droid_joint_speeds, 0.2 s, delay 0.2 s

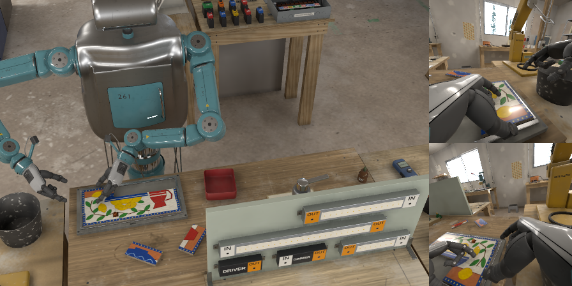R joints 50 89 -76 116 -24 12 153, 420 -283 103, 0 77 -64, 100 0 0, 49, tips 14 3 124, 15 91 126, 6 43 74. L joints 65 6 -105 103 -8 -63 139, 388 -174 36, 7 -72 -69, -100 -1 -9, 48, tips 15 -4 124, 15 -90 125, 6 -43 74. Torso joints 283. Base. Camera 1696 -4 1381, -73 14 -67, 19 98 -1

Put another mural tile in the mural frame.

[-0.49, -0.67, 0.56, -0.20, 0.54, -0.49, -0.35, 0.49, 0.000, 0.000, 0.000, 0.000, 0.000, 0.000, 0.000, 0.000, 0.000, 0.28, 0.26, 0.03, 0.46, 0.26, -0.03, -0.07, 0.48, 0.006, -0.005, 0.000, 0.000, 0.000, 0.000, 0.000, 0.000, 0.000, -0.002, 0.000, 0.000, 0.00]
